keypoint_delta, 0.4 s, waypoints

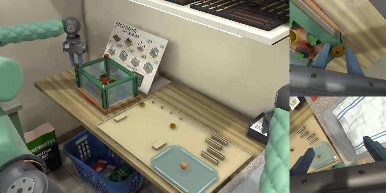R 378 611 675, 15 94 31, 39 23 -89, 110. L -355 762 1468, 0 100 0, -93 0 38, 36. Base. Camera 920, 0 55 84, 100 0 0

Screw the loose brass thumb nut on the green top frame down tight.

R500500500 L500501501503499453498499546 B500500500
